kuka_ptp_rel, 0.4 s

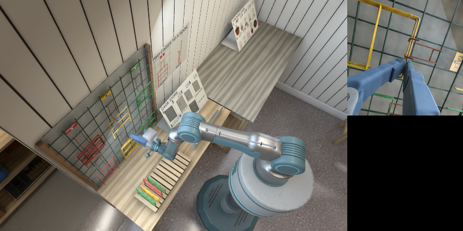R joints -17 83 89 7 -82 89, 753 196 244, 98 18 0, 0 0 100, 2. Torso joints 419. Base. Camera 254 536 1467, 27 -42 -87, -82 -57 2

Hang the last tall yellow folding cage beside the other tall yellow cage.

PTP_REL {A1 0.13, A2 0.17, A3 -0.59, A4 -0.12, A5 0.46, A6 -0.09}
GRIP(0.0)
